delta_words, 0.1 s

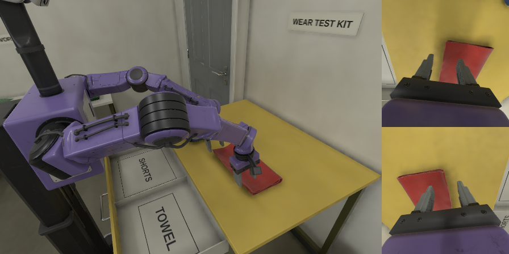R 165 583 536, 12 99 5, -91 14 -40, 56. L 73 584 746, 12 99 6, 91 -13 40, 56. Base. Camera 1502, -4 53 85, 100 8 0

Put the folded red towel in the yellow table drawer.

R right 3 down 2 away 1 tipaway 0 L right 3 down 2 away 2 tipaway 0 B500500501
